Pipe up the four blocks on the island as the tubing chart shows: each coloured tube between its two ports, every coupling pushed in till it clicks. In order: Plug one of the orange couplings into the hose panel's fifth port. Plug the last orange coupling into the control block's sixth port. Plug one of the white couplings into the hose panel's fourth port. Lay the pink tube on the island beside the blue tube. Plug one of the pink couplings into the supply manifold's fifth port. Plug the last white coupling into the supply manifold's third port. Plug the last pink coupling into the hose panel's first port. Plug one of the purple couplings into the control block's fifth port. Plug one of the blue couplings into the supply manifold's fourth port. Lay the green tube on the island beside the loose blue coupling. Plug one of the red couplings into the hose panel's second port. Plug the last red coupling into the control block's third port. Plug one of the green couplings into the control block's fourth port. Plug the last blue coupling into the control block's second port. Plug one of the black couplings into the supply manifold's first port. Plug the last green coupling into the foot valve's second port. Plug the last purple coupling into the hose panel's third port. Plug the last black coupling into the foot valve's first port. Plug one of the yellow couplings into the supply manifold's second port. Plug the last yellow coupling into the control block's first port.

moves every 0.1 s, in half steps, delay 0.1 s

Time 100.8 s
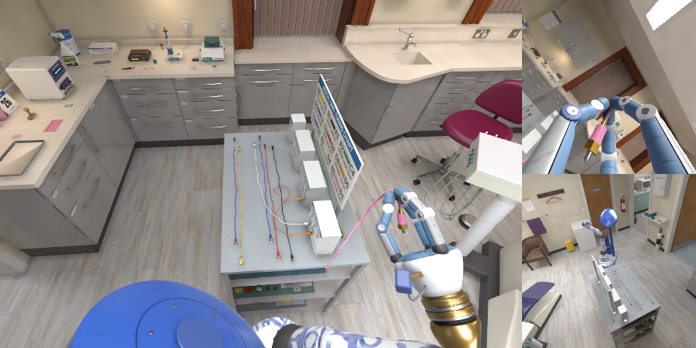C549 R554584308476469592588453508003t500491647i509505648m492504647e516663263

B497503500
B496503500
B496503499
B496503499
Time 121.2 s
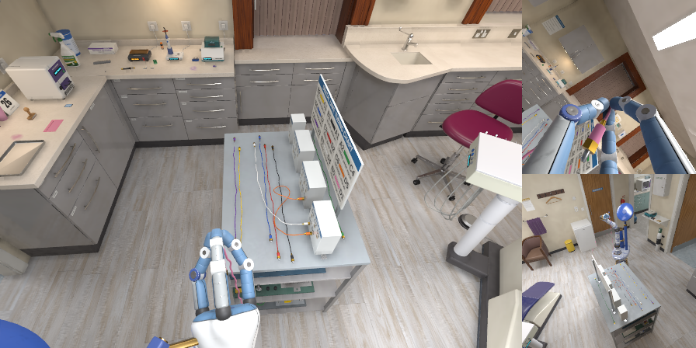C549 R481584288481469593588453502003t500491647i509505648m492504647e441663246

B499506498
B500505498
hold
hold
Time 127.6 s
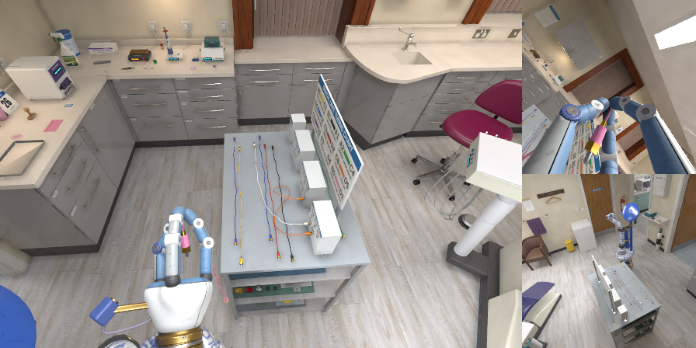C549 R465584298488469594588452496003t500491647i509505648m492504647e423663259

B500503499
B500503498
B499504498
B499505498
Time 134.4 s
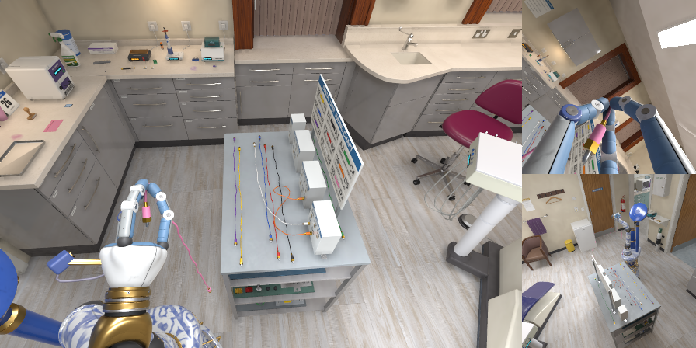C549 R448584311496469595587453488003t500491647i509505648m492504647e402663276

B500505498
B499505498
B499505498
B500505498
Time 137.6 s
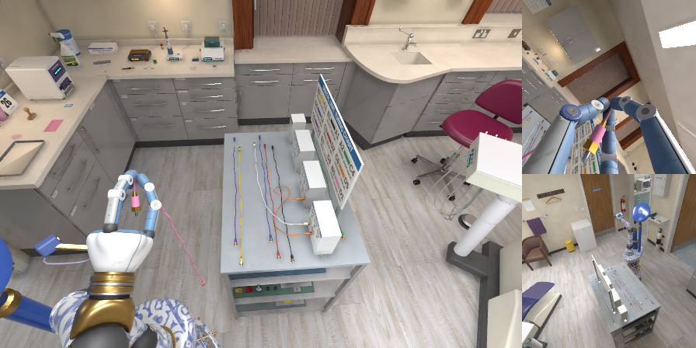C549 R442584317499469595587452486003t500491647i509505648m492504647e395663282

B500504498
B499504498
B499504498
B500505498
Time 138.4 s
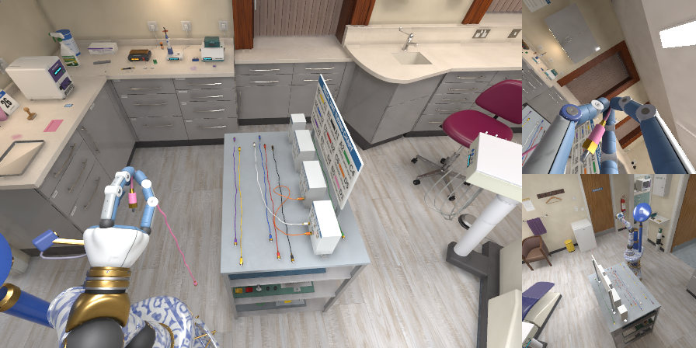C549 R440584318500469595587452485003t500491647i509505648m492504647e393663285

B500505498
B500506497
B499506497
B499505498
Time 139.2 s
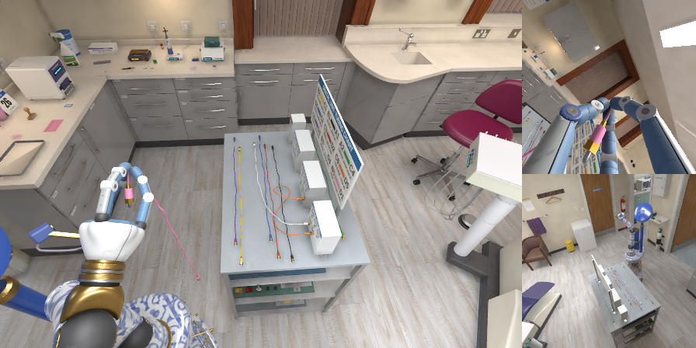C549 R437584321501469595586452483003t500491647i509505648m492504647e389663288

B500505498
B500505498
B499505498
B499505498
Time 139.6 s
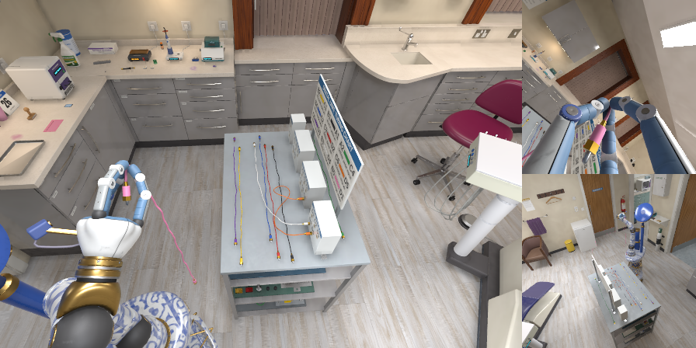C549 R436584322502469595586452483003t500491647i509505648m492504647e387663290

B500505498
B500505498
B500504498
B499504498
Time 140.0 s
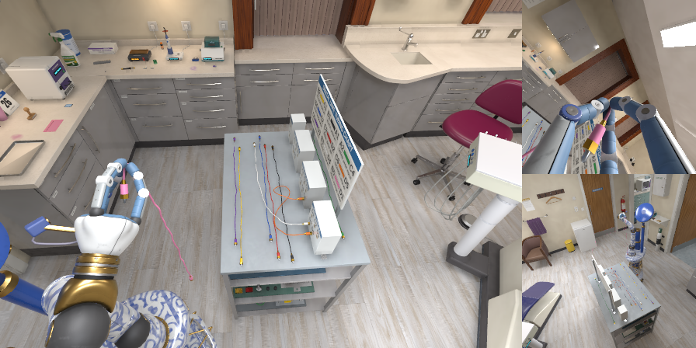C549 R435584323503469595586452482003t500491647i509505648m492504647e386663291

B499504498
B500504498
B500503499
B500503499
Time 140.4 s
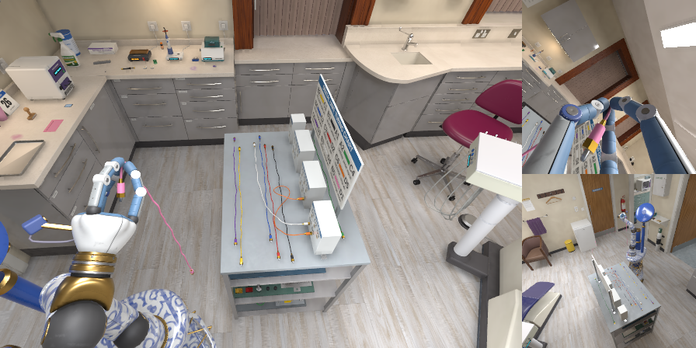C549 R434584324503469595586452482003t500491647i509505648m492504647e385663292

B500503499
hold
B499502499
hold
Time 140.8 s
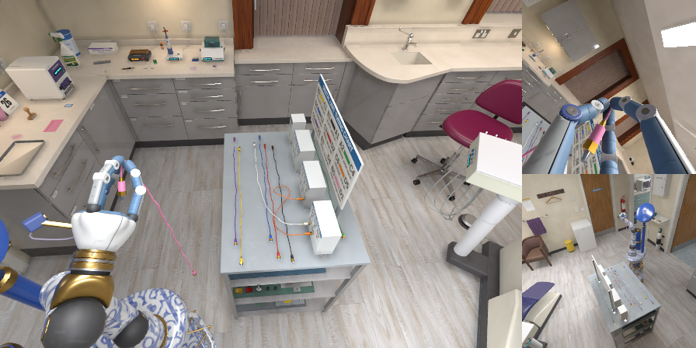C549 R433584325503469595586452482003t500491647i509505648m492504647e385663293

hold
B500501500
hold
B500501499
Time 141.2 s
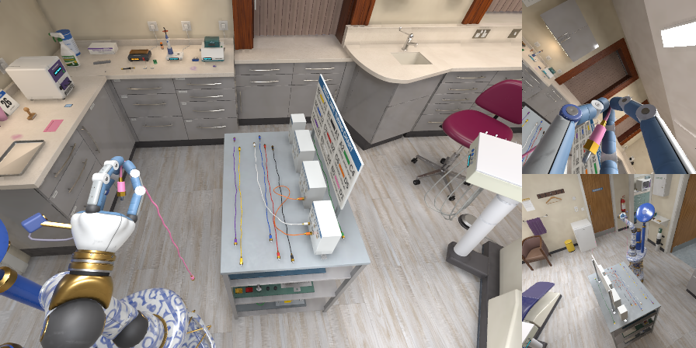C549 R433584325503469595586453482003t500491647i509505648m492504647e384663293

B500503498
B500506497
B500507497
B499506498
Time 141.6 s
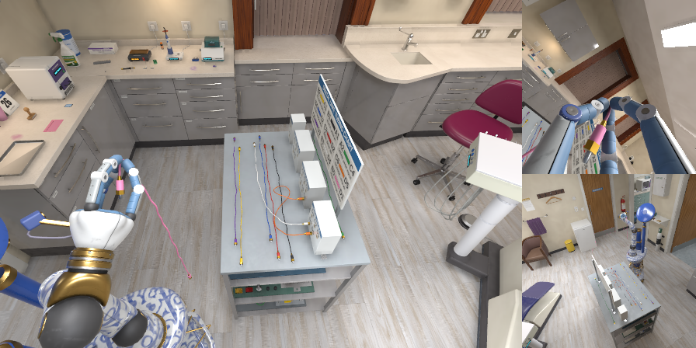C549 R432584326504469595586452481003t500491647i509505648m492504647e383663295

B499503499
hold
B500501499
hold
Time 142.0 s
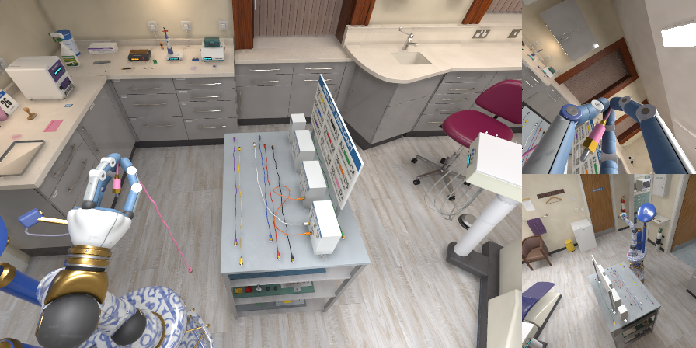C549 R431584326504469595586453481003t500491647i509505648m492504647e382663295

B500501500
B500502500
hold
B500502499
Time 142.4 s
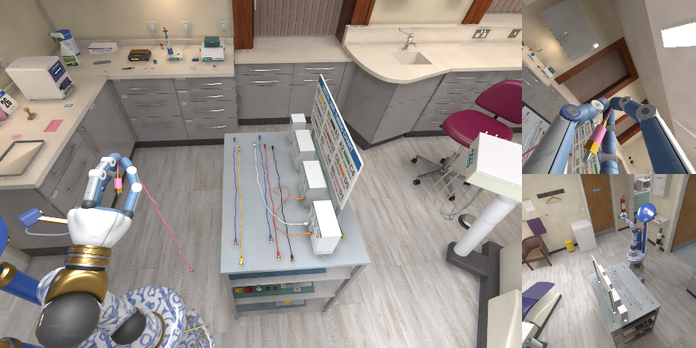C549 R431584327504469595586453481003t500491647i509505648m492504647e382663296

B500503498
hold
B500503499
B499504498
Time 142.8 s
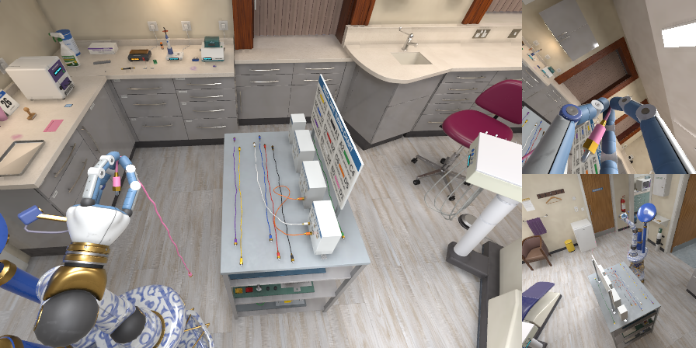C549 R430584328505469595586452480003t500491647i509505648m492504647e381663296

B499504498
B500504498
B500504498
B500505498
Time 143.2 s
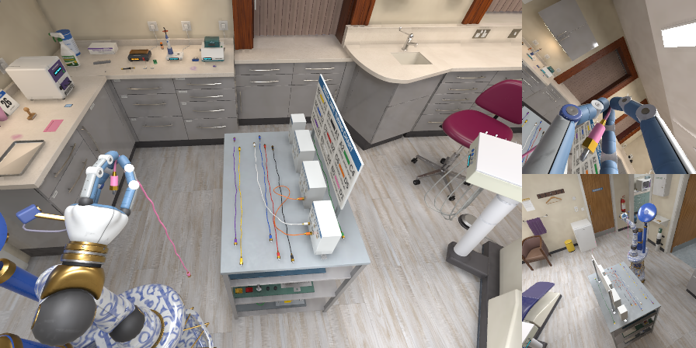C549 R430584328505469595586453480003t500491647i509505648m492504647e380663298

B499505498
B499505498
B500505498
B500505498
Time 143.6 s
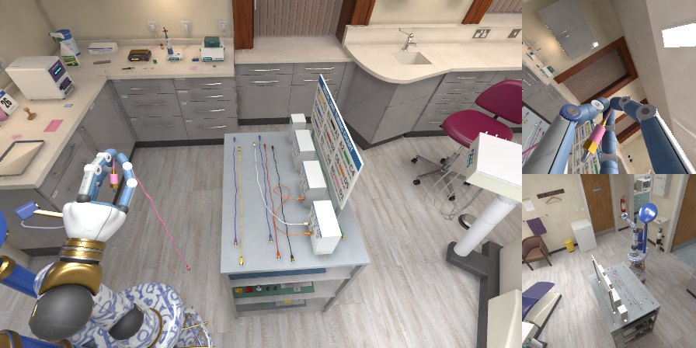C549 R428584329506469595586452479003t500491647i509505648m492504647e379663299

B499505498
B499506498
B500506497
B500505497
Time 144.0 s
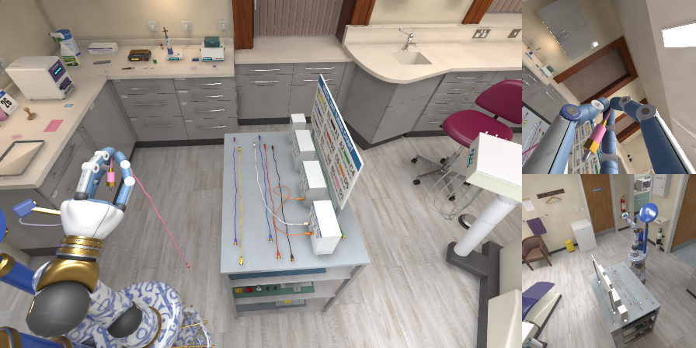C549 R427584331507469595585452479003t500491647i509505648m492504647e377663301

B499505498
B499506498
B500506497
B500505497
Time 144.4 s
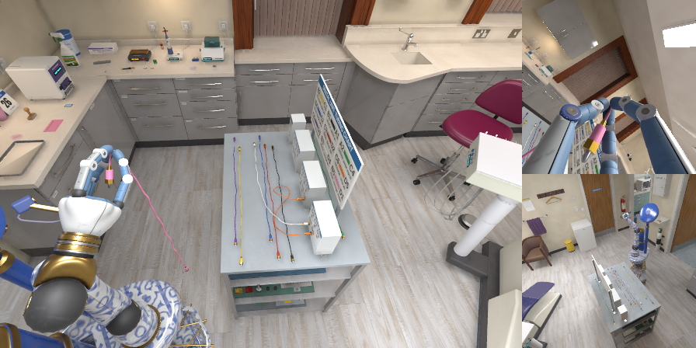C549 R425584332507469595585452478003t500491647i509505648m492504647e376663302

B499505498
B499505498
B500505498
B500505498
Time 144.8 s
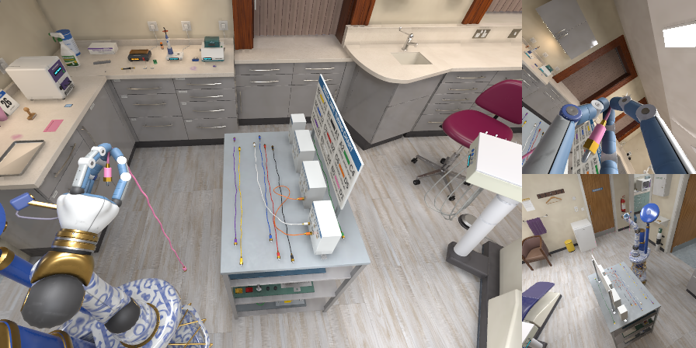C549 R424584333508469595585452478003t500491647i509505648m492504647e374663304

B499505498
B499505498
B500504498
B500504498
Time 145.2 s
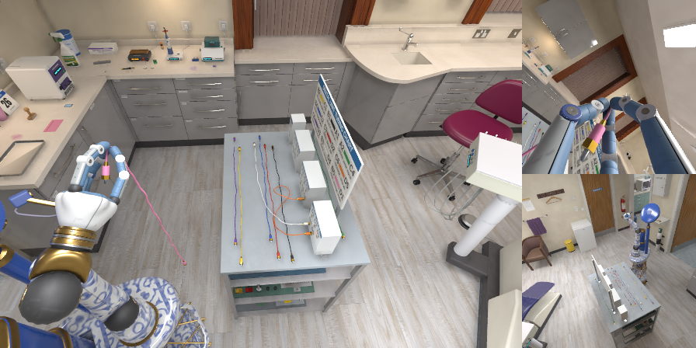C549 R423584335508469595585452477003t500491647i509505648m492504647e373663305

B500504498
B500504499
B500503499
B499503499
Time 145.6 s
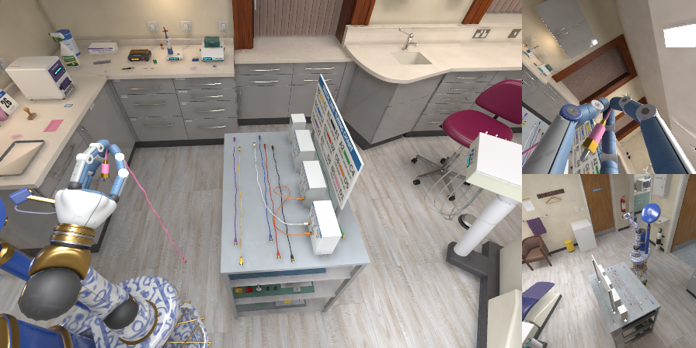C549 R423584336509469595585452477003t500491647i509505648m492504647e372663307

B499502499
B500502499
hold
B500502499
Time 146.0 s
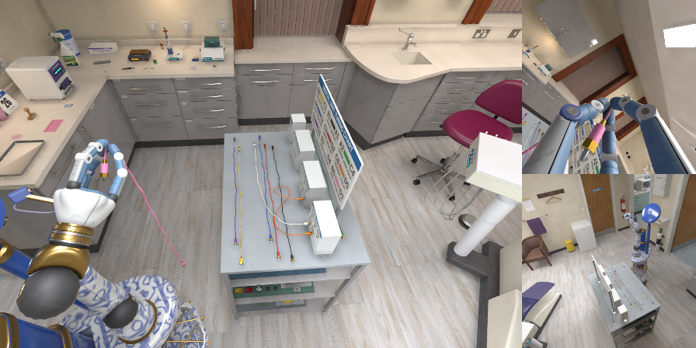C549 R422584336509469595585453476003t500491647i509505648m492504647e371663307

hold
hold
hold
B500502499
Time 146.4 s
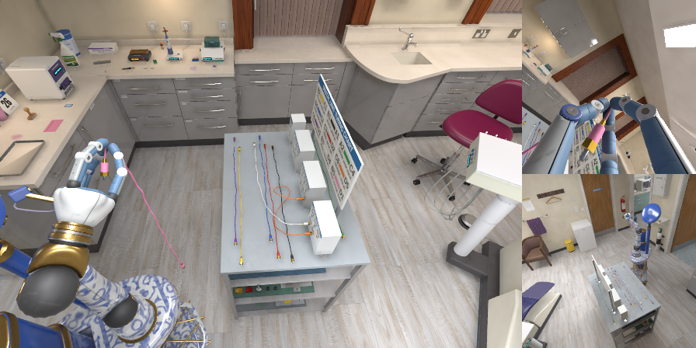C549 R422584336509469595585453476003t500491647i509505648m492504647e371663308

B499504498
B499506498
B500505498
hold
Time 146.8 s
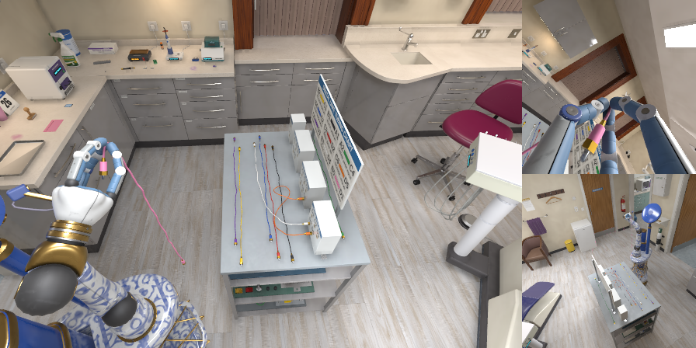C549 R421584338510469595585452476003t500491647i509505648m492504647e370663309

hold
hold
B500501500
B500502499
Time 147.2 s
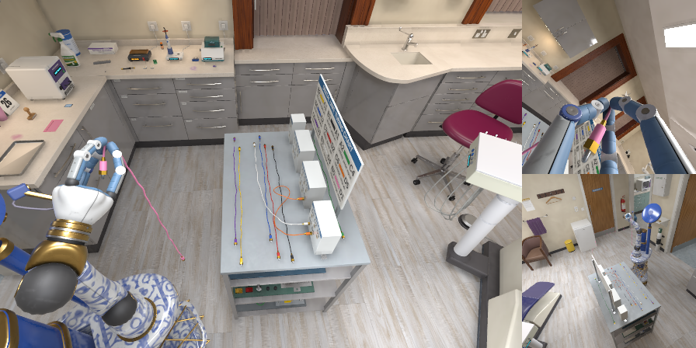C549 R421584338510469595585452476003t500491647i509505648m492504647e370663309

B499502499
B499502499
B500502499
B500503499
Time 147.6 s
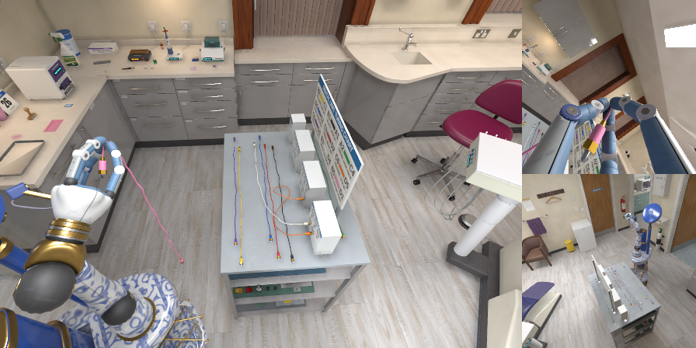C549 R420584338510469595585452475003t500491647i509505648m492504647e369663310

B500504498
B500504498
B500504498
B499504498
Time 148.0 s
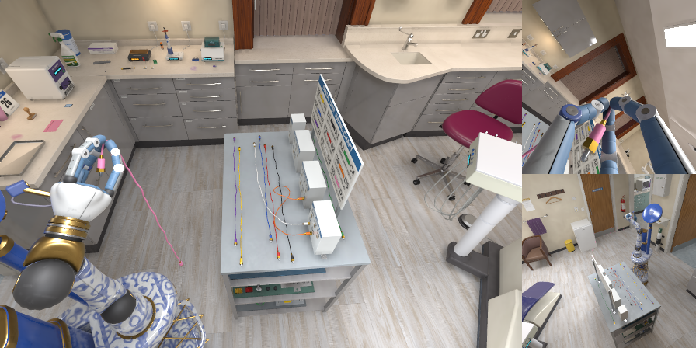C549 R420584339511469595584452475003t500491647i509505648m492504647e369663311

B499504498
B499505498
B500505498
B500505498
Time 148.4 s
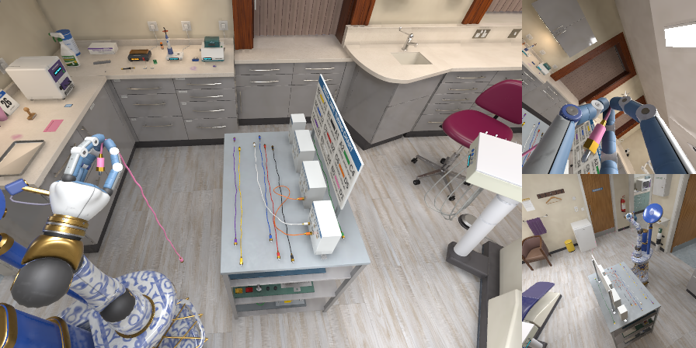C549 R419584340511469595584453475003t500491647i509505648m492504647e367663312

B500505498
B499506498
B499506498
B499506497
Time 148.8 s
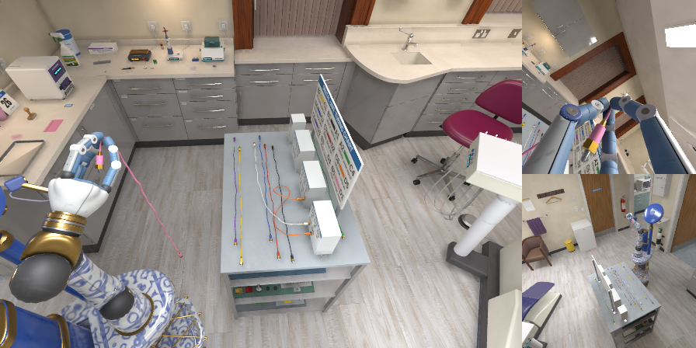C549 R417584342512469594584453474003t500491647i509505648m492504647e366663314

B500505497
B500505498
B500505498
B499506497
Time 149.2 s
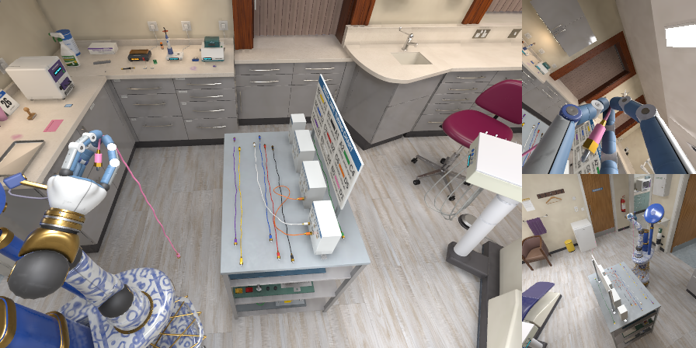C549 R416584343513469594584452473003t500491647i509505648m492504647e364663316

B499506497
B499505498
B500505498
B500505498
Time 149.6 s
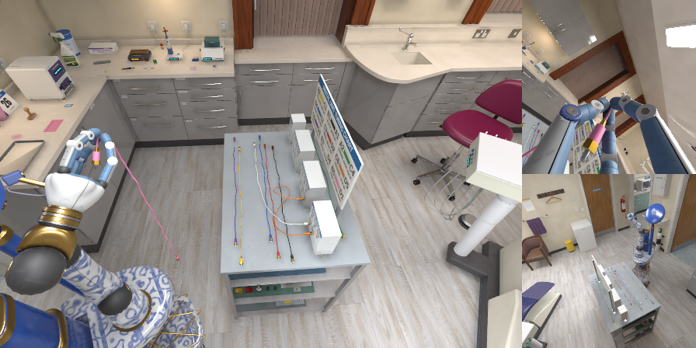C549 R415584344513469594584452473003t500491647i509505648m492504647e363663318

B500504498
B499504498
B499504498
B500504499
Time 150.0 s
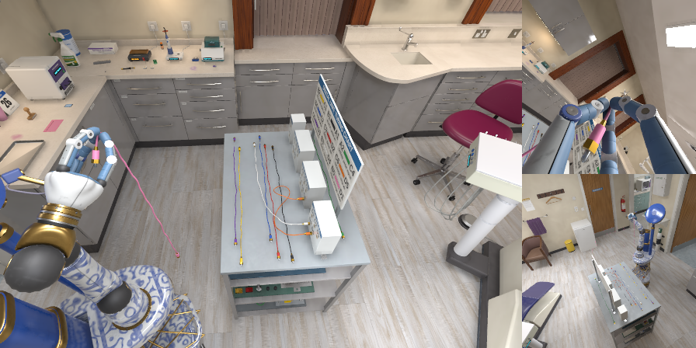C549 R414584345514469594584453472003t500491647i509505648m492504647e362663319

B500503499
B500503499
B500503499
B500502499
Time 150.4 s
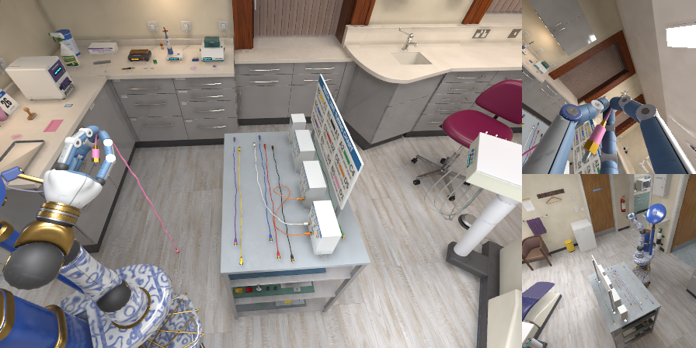C549 R413584346514469594583452472003t500491647i509505648m492504647e361663320

B500502499
hold
B499501499
hold
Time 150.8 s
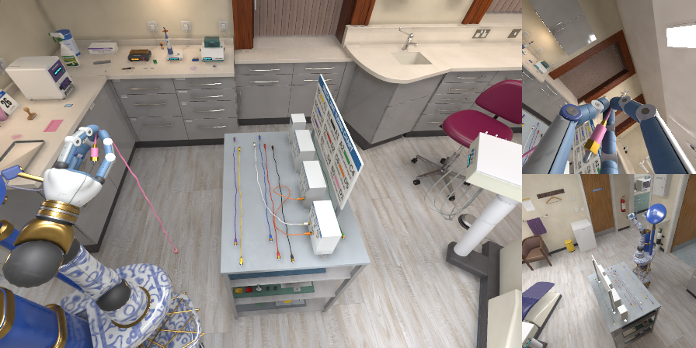C549 R413584347514469594583452472003t500491647i509505648m492504647e361663321

B500501500
B501501500
B501503498
B502505497
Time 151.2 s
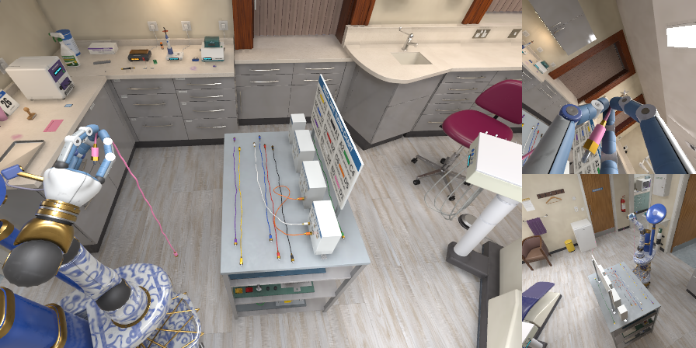C549 R413584347514469594583452472003t500491647i509505648m492504647e361663321

B503507496
B503508495
B503509495
B504508495
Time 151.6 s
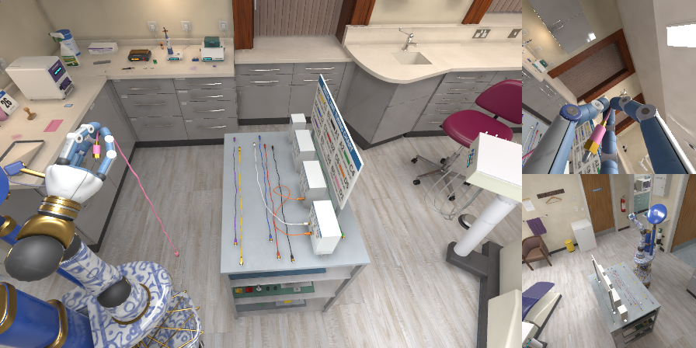C549 R413584349516469594583452471003t500491647i509505648m492504647e360663324

B504508495
B503508495
B503507496
B502505497
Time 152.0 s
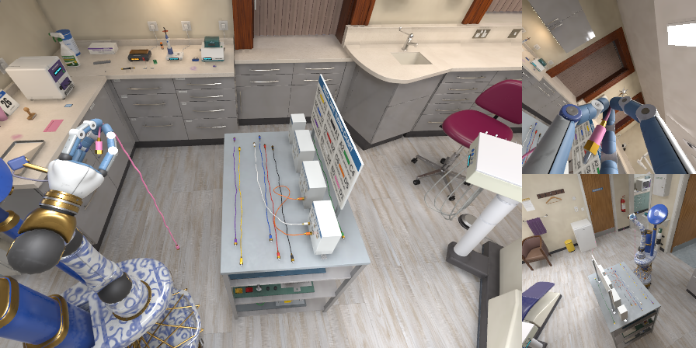C549 R412584352517469594582452469003t500491647i509505648m492504647e360663327

B501503498
hold
hold
hold
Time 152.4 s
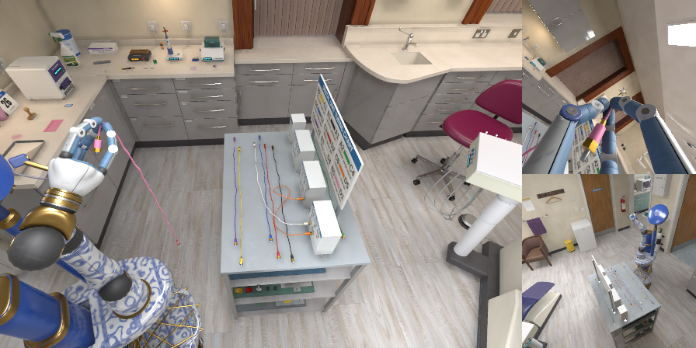C549 R413584353517469594582452469003t500491647i509505648m492504647e360663329

B501501500
hold
B501502499
hold
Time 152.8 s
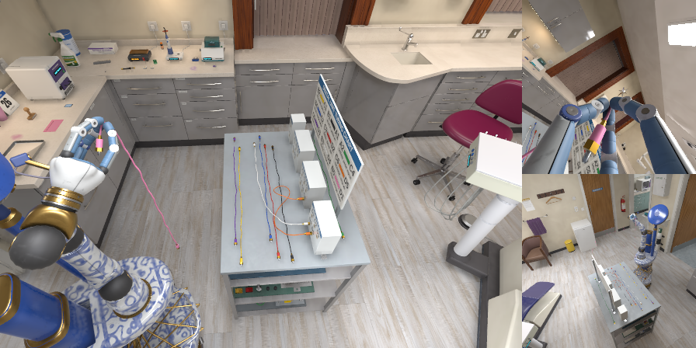C549 R413584354517469594582452469003t500491647i509505648m492504647e360663329

B501502498
B501503498
B501504498
B501503498
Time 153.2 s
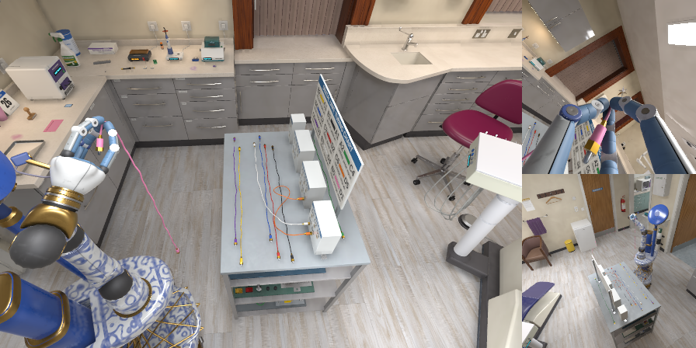C549 R413584354518469593582453469003t500491647i509505648m492504647e360663330

B501503498
B502504498
B502504498
B502504498
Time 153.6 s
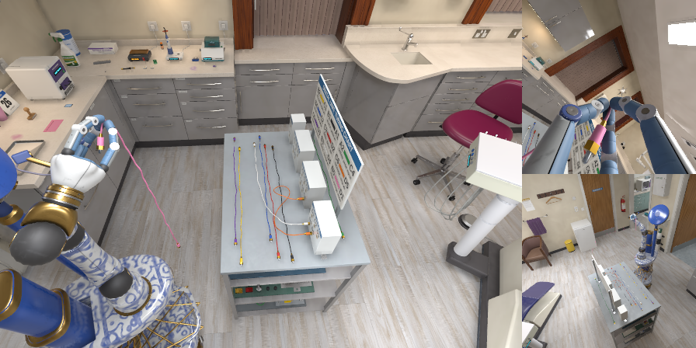C549 R413584356519469593582452468003t500491647i509505648m492504647e359663332

B501504497
B502505497
B502505497
B502505497
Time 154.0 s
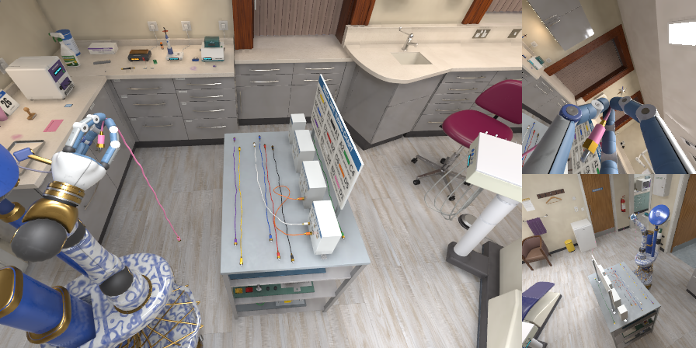C549 R413584357519469593582452467003t500491647i509505648m492504647e359663334

B502505497
B502505497
B502505497
B502505497
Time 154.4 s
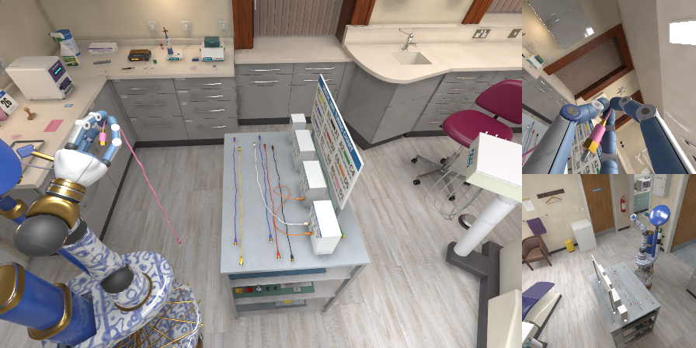C549 R413584359520469593581452467003t500491647i509505648m492504647e359663336

B502505497
B502505497
B502505497
B502505497
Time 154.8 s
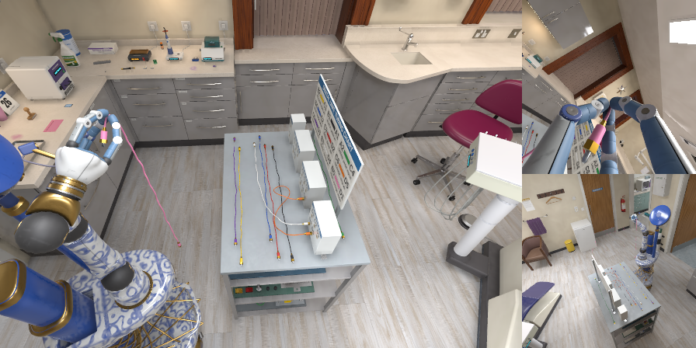C549 R413584361521469593581452466003t500491647i509505648m492504647e359663338

B502505497
B502505497
B502505497
B502505497
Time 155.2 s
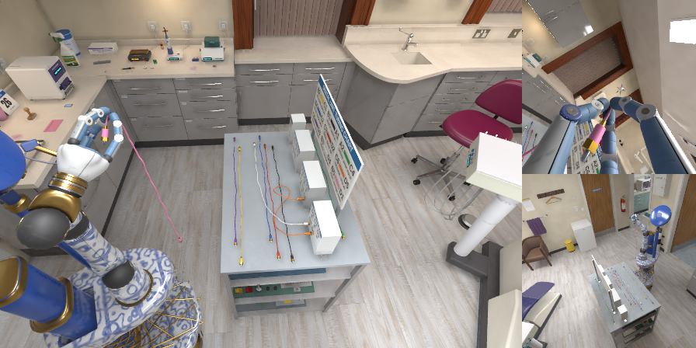C549 R413584362522469593581452465003t500491647i509505648m492504647e359663341

B502505498
B502504498
B502504497
B501504498
